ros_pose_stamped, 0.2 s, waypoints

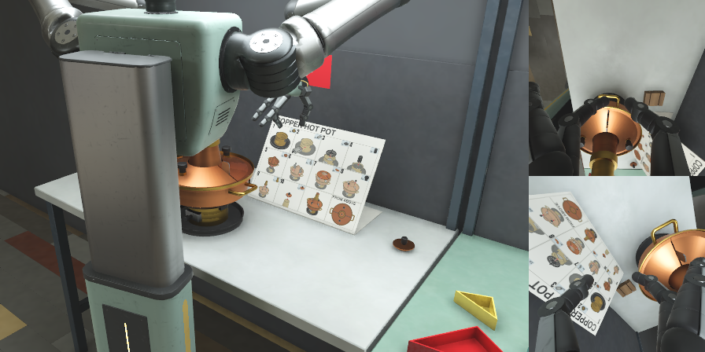R 454 -151 324, -1 9 -100, -74 67 6, 57, tips 0 -44 145, 23 101 131, 0 30 147, -23 103 129. L 461 328 324, 1 0 -100, 96 -29 1, 21, tips 0 20 145, 23 -102 129, 0 -19 146, -23 -103 129. Base. Camera -834 -577 748, 85 33 -40, 37 -93 1
right_pose: {position: {x: 0.4542, y: -0.1507, z: 0.3243}, orientation: {x: -0.404, y: 0.914, z: 0.042, w: 0.014}}
right_gripper: {position: 0.0565}
right_thumb: {thumb_x: 0.0000, thumb_y: -0.0442, thumb_z: 0.1453}
right_index: {index_x: 0.0230, index_y: 0.1009, index_z: 0.1308}
right_middle: {middle_x: 0.0000, middle_y: 0.0300, middle_z: 0.1466}
right_ring: {ring_x: -0.0230, ring_y: 0.1026, ring_z: 0.1288}
left_pose: {position: {x: 0.4613, y: 0.3279, z: 0.3244}, orientation: {x: 0.804, y: 0.595, z: 0.002, w: 0.004}}
left_gripper: {position: 0.0214}
left_thumb: {thumb_x: 0.0000, thumb_y: 0.0204, thumb_z: 0.1453}
left_index: {index_x: 0.0230, index_y: -0.1025, index_z: 0.1290}
left_middle: {middle_x: 0.0000, middle_y: -0.0187, middle_z: 0.1464}
left_ring: {ring_x: -0.0230, ring_y: -0.1026, ring_z: 0.1293}
base: {forward: 0.0000, left: 0.0000, turn_left: 0.000}

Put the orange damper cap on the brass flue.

right_pose: {position: {x: 0.4616, y: -0.1980, z: 0.3005}, orientation: {x: -0.337, y: 0.941, z: 0.035, w: 0.011}}
right_gripper: {position: 0.0451}
right_thumb: {thumb_x: 0.0000, thumb_y: -0.0357, thumb_z: 0.1453}
right_index: {index_x: 0.0230, index_y: 0.1028, index_z: 0.1296}
right_middle: {middle_x: 0.0000, middle_y: 0.0260, middle_z: 0.1466}
right_ring: {ring_x: -0.0230, ring_y: 0.1026, ring_z: 0.1287}
left_pose: {position: {x: 0.4612, y: 0.3280, z: 0.3243}, orientation: {x: 0.803, y: 0.595, z: 0.002, w: 0.004}}
left_gripper: {position: 0.0217}
left_thumb: {thumb_x: 0.0000, thumb_y: 0.0203, thumb_z: 0.1454}
left_index: {index_x: 0.0230, index_y: -0.1023, index_z: 0.1292}
left_middle: {middle_x: 0.0000, middle_y: -0.0190, middle_z: 0.1458}
left_ring: {ring_x: -0.0230, ring_y: -0.1025, ring_z: 0.1294}
base: {forward: -0.0001, left: 0.0002, turn_left: 0.000}
